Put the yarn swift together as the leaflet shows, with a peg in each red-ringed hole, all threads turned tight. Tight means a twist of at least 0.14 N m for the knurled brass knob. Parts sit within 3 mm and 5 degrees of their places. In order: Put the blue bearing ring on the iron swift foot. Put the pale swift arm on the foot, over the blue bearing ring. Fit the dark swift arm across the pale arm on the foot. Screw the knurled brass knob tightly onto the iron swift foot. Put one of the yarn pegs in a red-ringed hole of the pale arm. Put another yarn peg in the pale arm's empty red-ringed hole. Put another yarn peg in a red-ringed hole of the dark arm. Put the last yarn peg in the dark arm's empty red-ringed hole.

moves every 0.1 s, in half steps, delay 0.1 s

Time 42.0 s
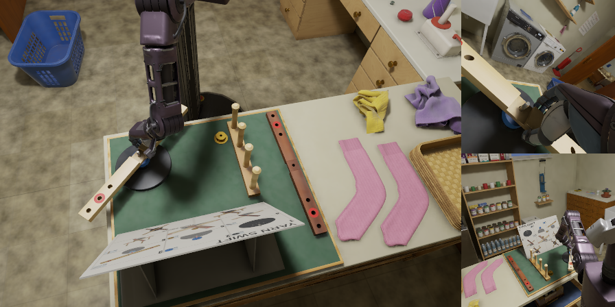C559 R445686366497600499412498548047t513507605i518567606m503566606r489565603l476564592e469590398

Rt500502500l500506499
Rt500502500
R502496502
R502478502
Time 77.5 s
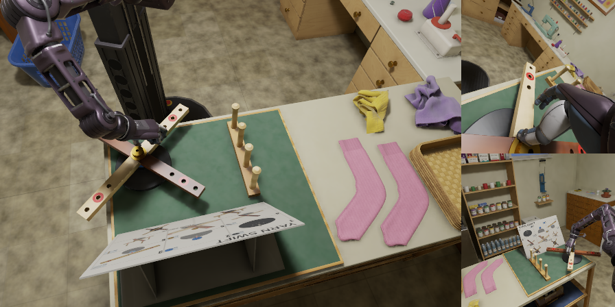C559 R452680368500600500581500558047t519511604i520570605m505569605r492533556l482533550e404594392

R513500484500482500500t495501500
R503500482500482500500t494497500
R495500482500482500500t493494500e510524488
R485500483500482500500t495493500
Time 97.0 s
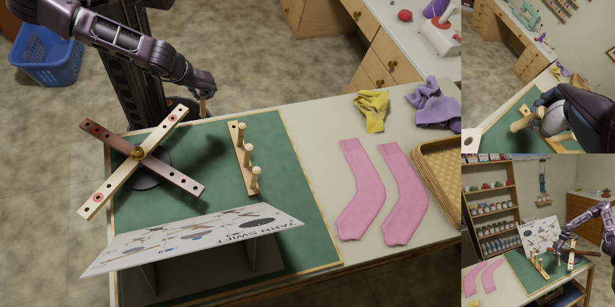C559 R482658394501600500590500544011t512528604i520550605m505552605r492534548l482534544e403588395

R406478498500470502500
R424488497500476502500r500501499l500501499
R446500498500484502500
R468508499502490502500
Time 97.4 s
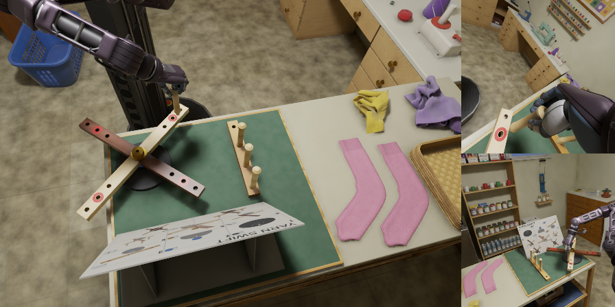C559 R466655393501600500581499558011t512528604i520549605m505552605r492535547l482535543e392589403

hold
Rr499501499
R502500502
hold
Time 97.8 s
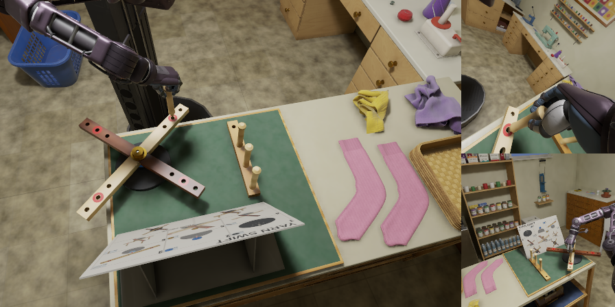C559 R464656393500600501580499560011t512528604i520549605m505552605r491536547l482535542e391590403

hold
R500504504498500502500
R500510504496500502500
R500512504
R502512502
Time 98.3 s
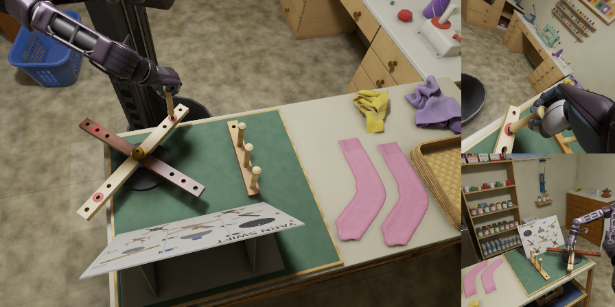C559 R464657393500600499580501560011t512528604i520549605m505552605r491536547l482535542e391589403

R502518502
R502526502
R502520502
hold
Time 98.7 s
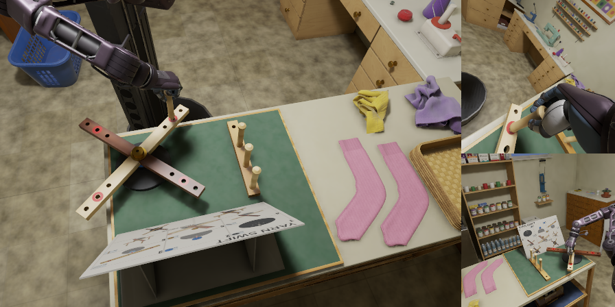C559 R464661393500600499580500560010t513528604i520549605m505552605r491536547l482535542e392591402

R502504502500500500500
hold
hold
R502496500
R502486500
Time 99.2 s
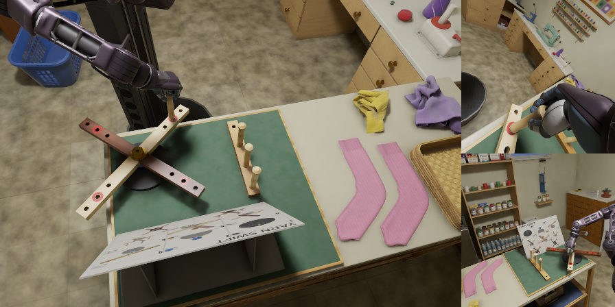C559 R464661393500600499580500560010t513528604i520549605m505552605r491536547l482535542e392591402

R502480502
R502478502
hold
R502494502
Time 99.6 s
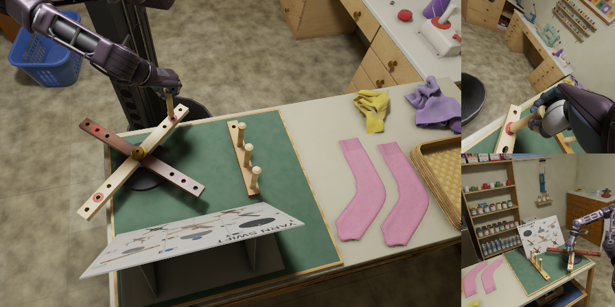C559 R464657393500600499580500560010t513528604i520549605m505552605r491536547l482535542e391590403

hold
hold
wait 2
Rt501510497i498494498m500493496
hold
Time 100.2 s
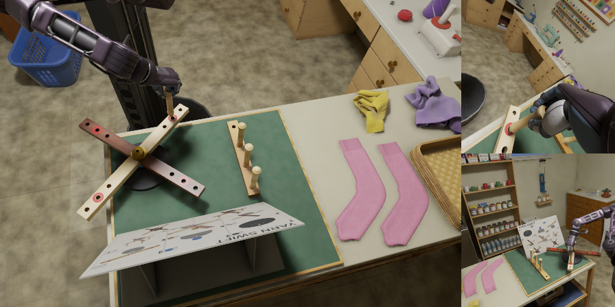C559 R464657393500600499580500560010t513528604i520549605m505552605r491536547l482535542e391590403

hold
R504502502500500498500
R506506502
R506508502
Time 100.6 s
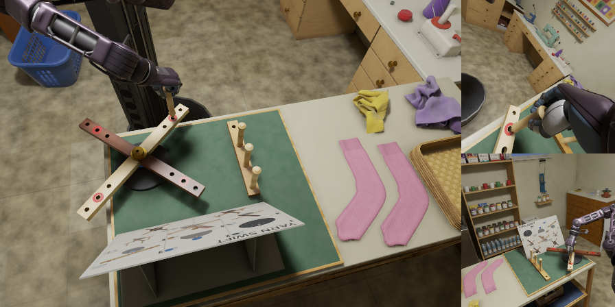C559 R464658393501600500580500560010t513527604i520549605m505551604r491536547l482535542e391590403

R504510502
R502518502
R502524502
R502518502
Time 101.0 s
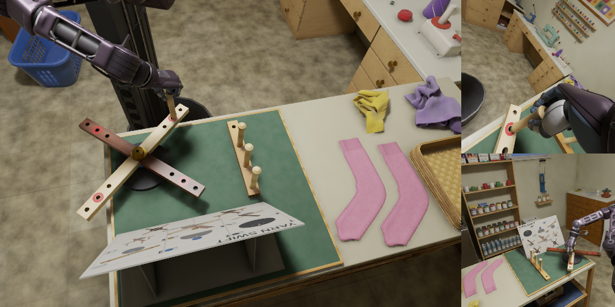C559 R464661393501600500580499560010t513527604i520549605m505551604r491536547l482535542e391591402

R502508500500500500500m500495498
hold
hold
R502506500
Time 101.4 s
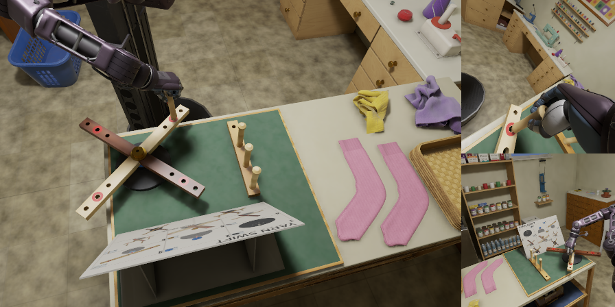C559 R464661393501600500580499559010t513527604i520549605m505551604r491536547l482535542e392592402

R502502500
R502492500
R502484500
R502480502
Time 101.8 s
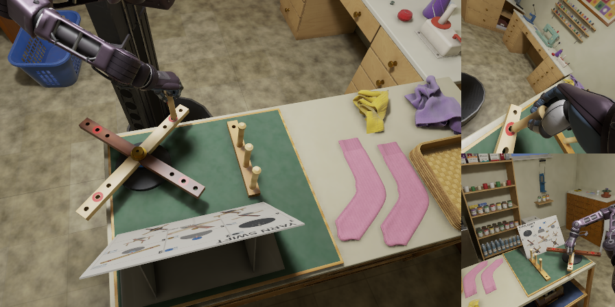C559 R464660393501600500580499560010t513527604i520549605m505551604r491536547l482535542e391591402

R500482504
hold
R502496502
hold
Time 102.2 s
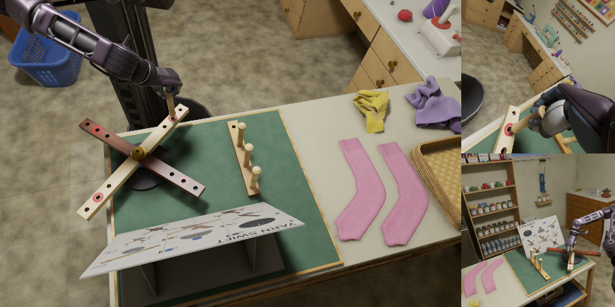C559 R464658393501600500580499560010t513527604i520549605m505551604r491536547l482535542e391591403

hold
hold
R500502504
R500506506
R500506504502500502500
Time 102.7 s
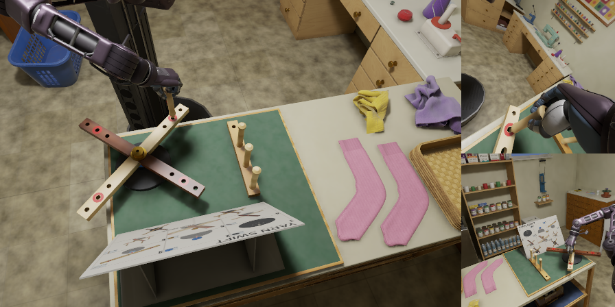C559 R464658394501600500580499560010t513527604i520549605m505551604r491536547l482535542e391591403

R502508502
R502518502
R502526502e508502492
R502518502
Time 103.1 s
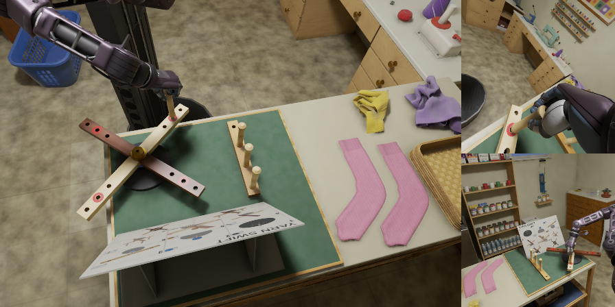C559 R464662394500600501580499559010t513527604i520549605m505551604r491536547l482535542e392591402

R502506502498500500500
hold
Rt500511497m500495499
R502500502
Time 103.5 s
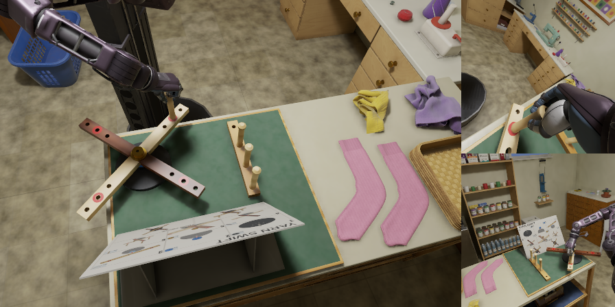C559 R464663394500600500580500559010t513527604i520549605m505552604r491536547l482535542e392591402

R502504502
R502512502
R502512502
R502508502
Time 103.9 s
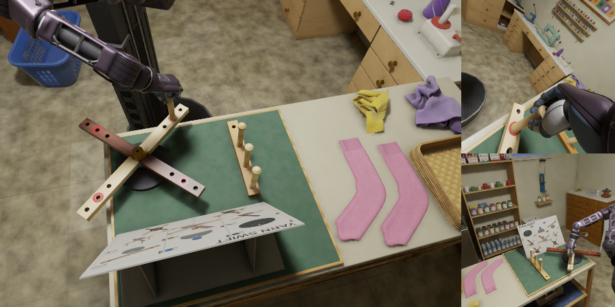C559 R464664394500600500580500560010t512527604i520549605m505552605r491536547l482535542e392592401

hold
hold
hold
R502500500500502500500t500506499i499497499m500497499
R502500500500504500500t500499500i500499500m500499500
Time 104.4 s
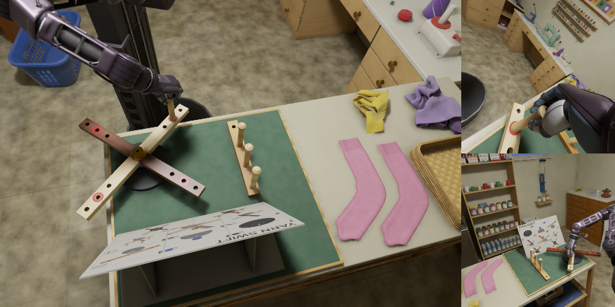C559 R464665394501600500581499559011t512527604i520549605m505552605r491536547l482535542e392592401

R502500502500506500500t500498500i500502500m500502500
R502500504500506500500t500496500i500504500m500505500
R502500502500506500500t500491500i501513500m500511500r500500501l500500501
R502496500500506500500t501490500i500513500m500511500r500498505l501498503
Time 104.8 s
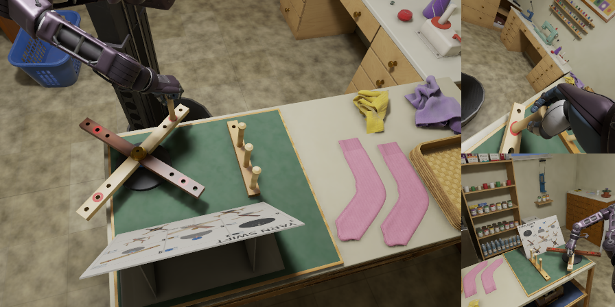C559 R464665394501600500583499556021t512522605i520554605m505557605r491536547l482535543e392591402

R502476502m500507500r500499504l500499503
R502456502500500500500t501497500m500502500r500498504l501498505
R502444502r500500504
R506446500r500500504l500500502
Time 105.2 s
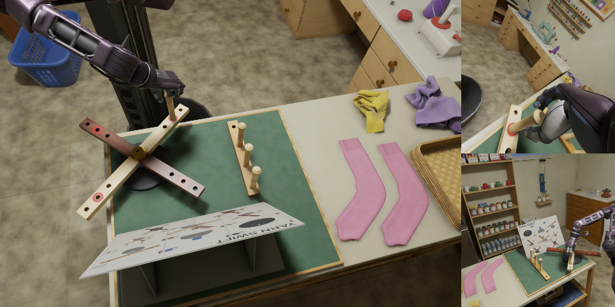C559 R464658394501600500584499555036t513515605i520563605m505564605r491534552l482533548e390589404

R530460493500504502500l500500501
R561476484500510502500r500500502l500500501
R593496474500520500500e566498451
R615512467500528500500l500500501e582502441
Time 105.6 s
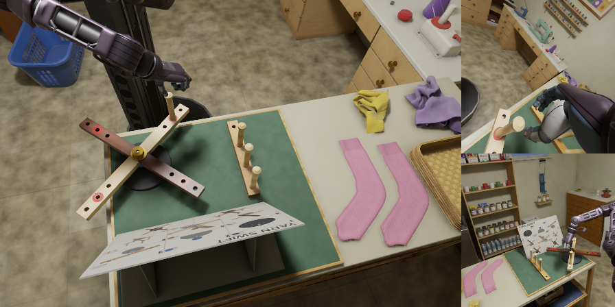C559 R474652391500600500587500549036t513515605i520563605m505564605r491534555l482533549e397587400

R626520463500534500500e594510440
R628524463500536500500e596518444
R625528465498536498500
R621530467498534498500
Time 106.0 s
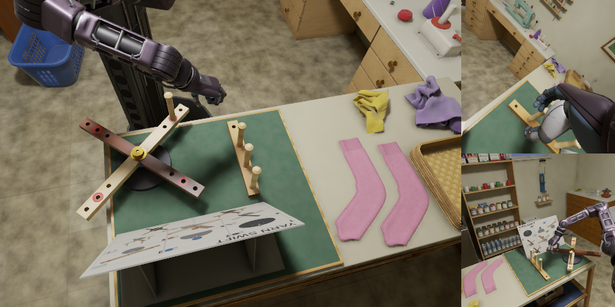C559 R498657383499600501596501528036t513515605i520563605m505564605r491534556l482533550e416591388

R605530472498526498500
R583528477498520498500
R555526484498514498500
R534522489
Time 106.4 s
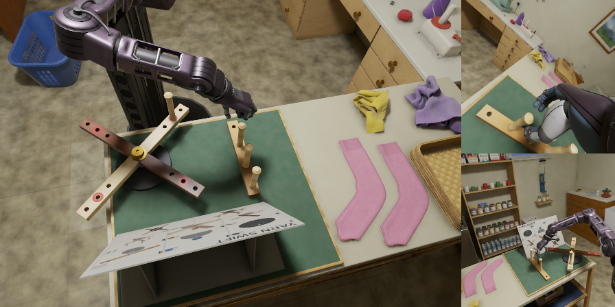C559 R515662378500600501599500513036t513515605i520563605m505564605r491534556l482533550e429604382

R516514497498504500500
hold
hold
hold
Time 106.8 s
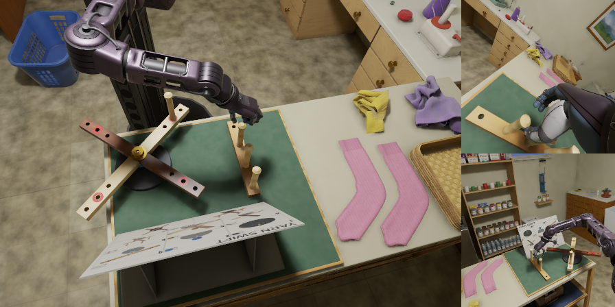C559 R517664377500600500599500511036t513515605i520563605m505564605r491534556l482533550e430609382

hold
R502514504t500505500i500496500m500495500
R502532506
R500546506t500505500i500496500m500495500
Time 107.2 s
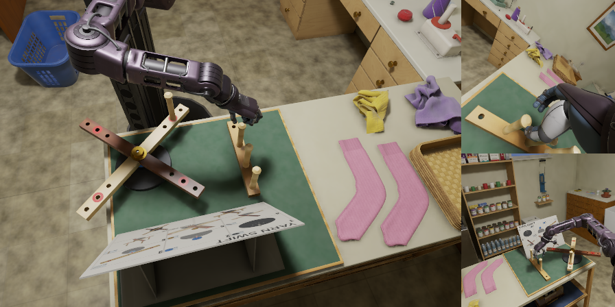C559 R518667378500600500599500511030t513518605i520561605m505560605r491534556l482533550e430610381

R500550502i500499500m500499499
R500542502500500498500t500507499i500497500m500497499r500500498l501500499
R500532502t500502499i500499500m500499500r501500500l501500500
R500518504t500505499i500497500m500497500r500500499
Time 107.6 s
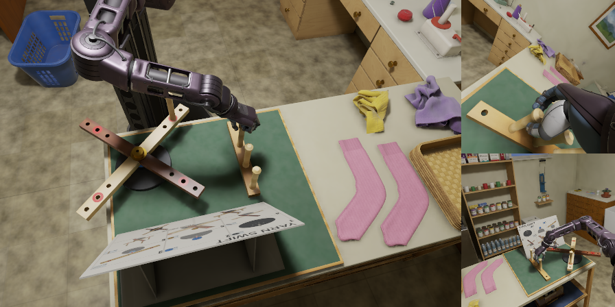C559 R517676378500600500599500512021t513524604i520558605m505557604r492534555l482533549e431614381

Rt500497500i500500501m500501500r500500501
R500500502m500501500
Ri500501500
hold
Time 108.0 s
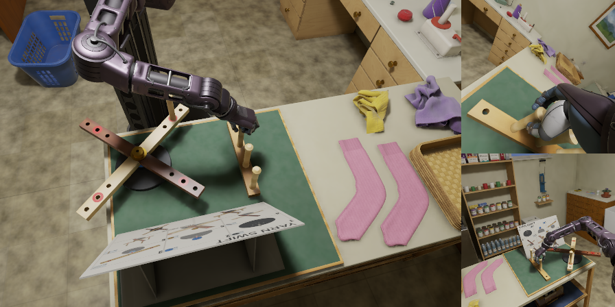C559 R517677378501600500599499511024t513521604i520558606m505558605r492534556l482533550e431614381

Rt500504501i500493500m500496501
Ri500494500
Rt500505500i500494499m500495500
Rt500506500i500493500m500494500
Rt500506500m500494500
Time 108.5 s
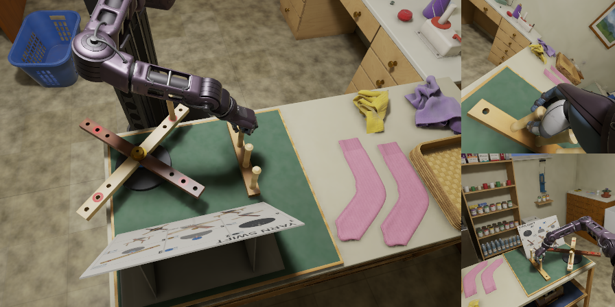C559 R517677378501600500599499511015t513525605i520551605m505553605r492534556l482533550e431614381

Rt500501500i500499500m500499500
Rt500506497i499498498m500498498r500500499
Rt501511496i499497498m500496498r500500498l500500498
Rt501514495i499495497m500495497r500500497
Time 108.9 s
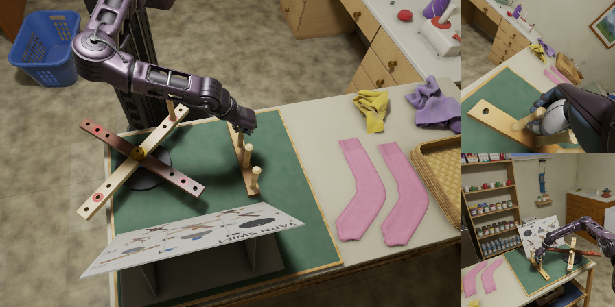C559 R517677378501600500599499511012t513526605i520550606m505551605r492534555l482533550e431614381

Ri499494498l500500498
R502486502t501512497m499494497r500500498l500500498
R502464502r500500498
R490446498500502500500r500500498l501500498
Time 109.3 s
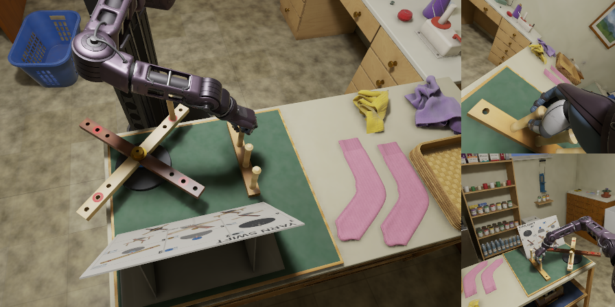C559 R518675378500600500599500511011t513528604i520550605m505552605r492534552l482533547e431613381

R470442487500508500500
R443444474500516500500r500500498l500501498
R414450457500526500500
R394458446500532500500
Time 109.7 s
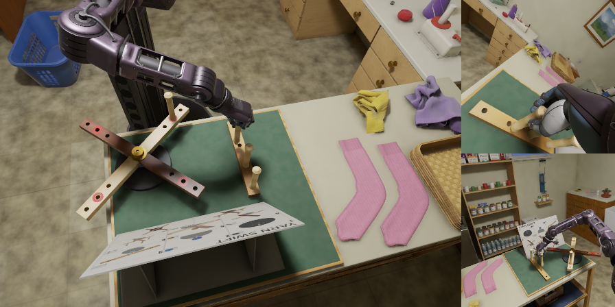C559 R510664374501600500600499504010t513528604i520550605m505552605r492534550l482534545e425593385

R384466439500536502500r500501498l500501499
R382472437500536502500
R382474437500538502500
R382478439500538502500
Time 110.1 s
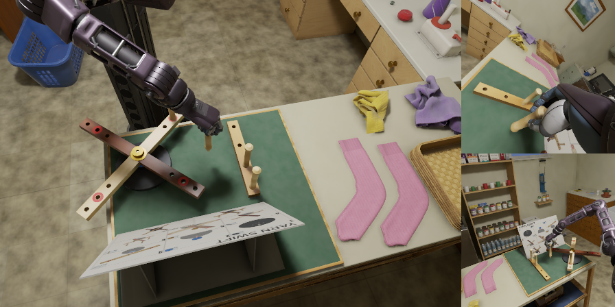C559 R487658361501600500598499479010t513528604i520550605m505552605r492535548l482535544e410583394

R382480439500540502500
R384482439500540502500i498494498r500501499l500500499
R384482439500540502500e459492532
R384484437500540502500e465498527
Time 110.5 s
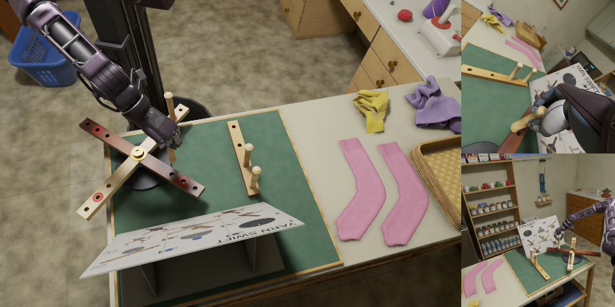C559 R463654348501600500588500453010t513528604i520550605m505552605r492535547l482535543e399581402

R382486437500538502500e469504521
R384490437500536502500
R384494439500534502500
R396502446498530502500
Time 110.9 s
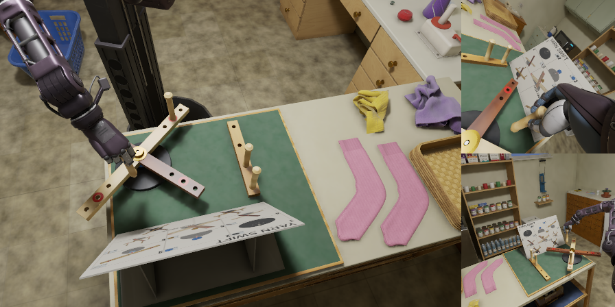C559 R439651335500600501573500432010t513528604i519550605m505552605r492535547l482535543e392584405

R414508455498524502500
R439516466500518502500
R465522479500512502500
R482520489
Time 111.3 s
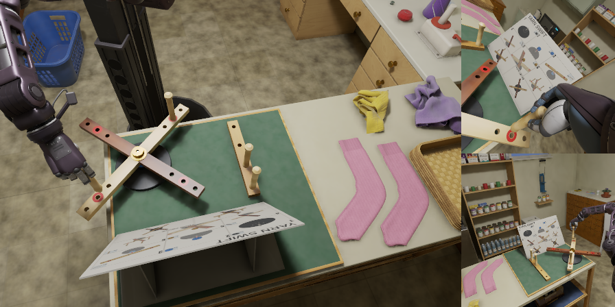C559 R422654326500600501562500421010t513528604i519550605m504552605r492535547l482535543e390589404

hold
hold
hold
hold
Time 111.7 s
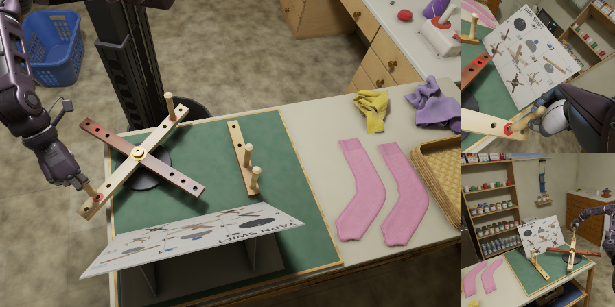C559 R421656325500600500560500420010t513528604i519550605m504552605r492535547l482535543e390590404

hold
R504504504
R506508506
R506510504
R504512502
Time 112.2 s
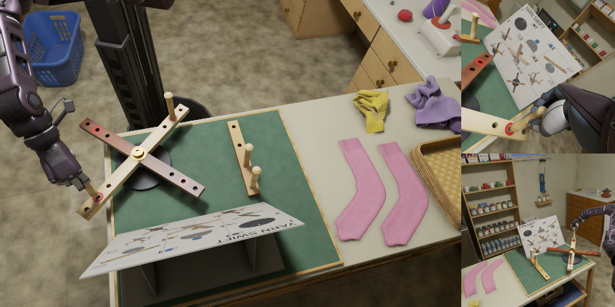C559 R421657326500600500560500420010t513528604i519550605m504552605r492535547l482535543e390590404

R504518502
R504524502
R502518502
hold
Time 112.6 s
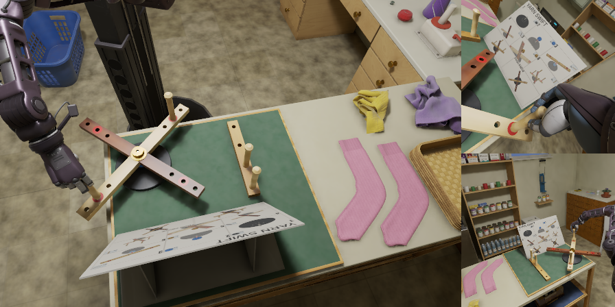C559 R421661326500600500560500420010t513528604i519550605m505552605r492535547l482535543e390592403

hold
Rt500511496r499501500
hold
R504504502
R504510502
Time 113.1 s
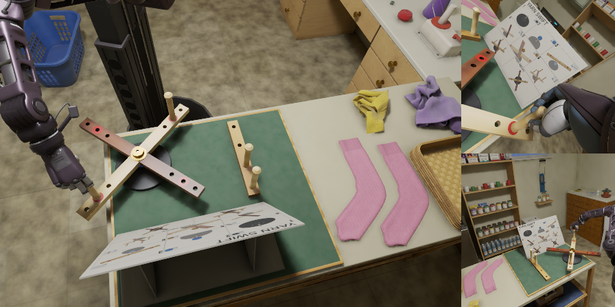C559 R421662326500600500560500420010t512528604i519550605m504552605r491536547l482535543e390593403

R504512502e506504494
hold
R502502502
hold
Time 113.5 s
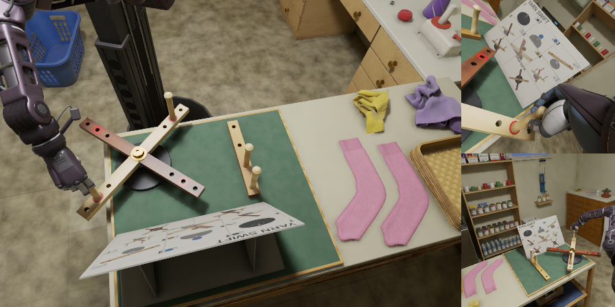C559 R421663326500600500560500420010t512528604i519550605m504552605r491536547l482535543e391593402

hold
Rt500506499i500497499m500497499
R502498502500496500500t500501500i500500501m500499500
R502498502500494500500t500498500i500502500m500502500
R502500502500494500500t500496500i500504500m500504500
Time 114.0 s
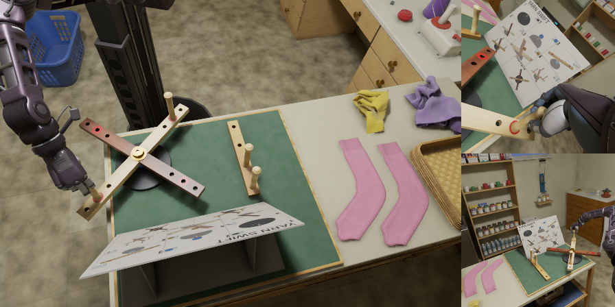C559 R421663326500600500562500421012t512526605i520550606m504552605r491536547l482535543e390594402

R504500502500494500500t500490499i500512499m500511499r500500501l500500501
R504496502500494500500t501489500i500513500m500512500r500500503l500498504
R504474502t501492500i500509500m501507500r500499503l500499503
R502454502r500498505l501499505
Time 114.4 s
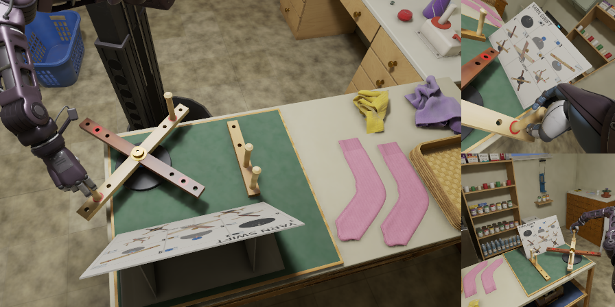C559 R421663326500600500565500424033t512517604i520562605m504563605r491536549l481534545e390594403

R508446504t500499500r500498504
R518450505500498500500r500500503l501499503
R550468510500492500500r500500502
R584488513500484500500r500500502l500500501
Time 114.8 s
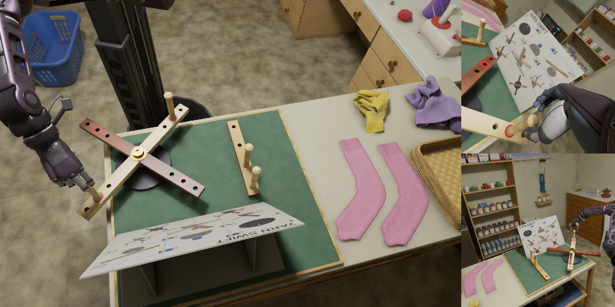C559 R423653326500600500565500424036t512515604i520564605m505564605r491534554l482533549e391589404

R615504517500474500500l500500501e537496471
R631510519500468500500e545504464
R639514522500464498500e550514458
R637514521500462498500e552526456
